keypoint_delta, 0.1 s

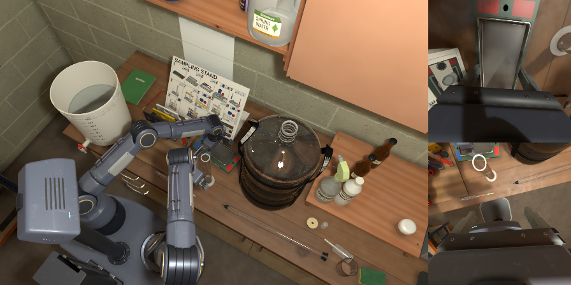R -104 1105 433, 9 99 11, 78 0 -63, 110. L -29 1404 707, 0 100 0, -62 0 -78, 85. Base. Camera 1448, -2 89 46, 100 2 0

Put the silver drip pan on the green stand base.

R500500500 L500505500507500507495500492 B500500500
